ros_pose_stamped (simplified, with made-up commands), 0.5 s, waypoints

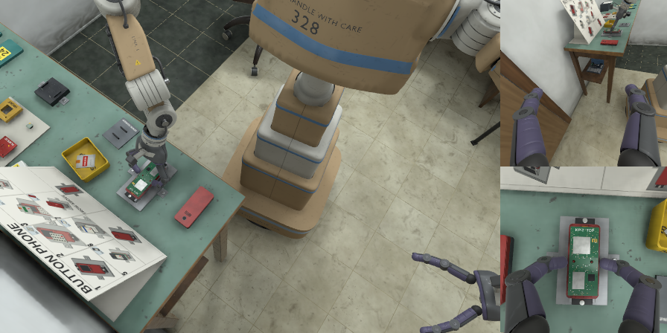R 501 -314 28, 44 -10 -89, -20 -98 1, 45, tips 0 -31 130, 0 31 131. L 520 388 212, 30 -84 -45, -95 -26 -15, 126, tips 0 75 146, 0 -74 147. Base. Camera 741 45 951, -40 -11 -91, -41 91 7
right_pose: {position: {x: 0.5008, y: -0.3142, z: 0.0283}, orientation: {x: 0.968, y: -0.096, z: 0.232, w: 0.026}}
right_gripper: {position: 0.0449}
right_thumb: {thumb_x: 0.0000, thumb_y: -0.0310, thumb_z: 0.1303}
right_index: {index_x: 0.0000, index_y: 0.0305, index_z: 0.1309}
left_pose: {position: {x: 0.5201, y: 0.3880, z: 0.2124}, orientation: {x: 0.655, y: -0.546, z: 0.451, w: 0.264}}
left_gripper: {position: 0.1261}
left_thumb: {thumb_x: 0.0000, thumb_y: 0.0746, thumb_z: 0.1460}
left_index: {index_x: 0.0000, index_y: -0.0741, index_z: 0.1465}
base: {forward: 0.0000, left: 0.0000, turn_left: 0.000}

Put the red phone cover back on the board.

right_pose: {position: {x: 0.5017, y: -0.2819, z: 0.0631}, orientation: {x: 0.968, y: -0.096, z: 0.232, w: 0.026}}
right_gripper: {position: 0.0451}
right_thumb: {thumb_x: 0.0000, thumb_y: -0.0311, thumb_z: 0.1303}
right_index: {index_x: 0.0000, index_y: 0.0306, index_z: 0.1308}
left_pose: {position: {x: 0.5200, y: 0.3876, z: 0.2125}, orientation: {x: 0.654, y: -0.546, z: 0.452, w: 0.264}}
base: {forward: 0.0001, left: 0.0000, turn_left: 0.000}
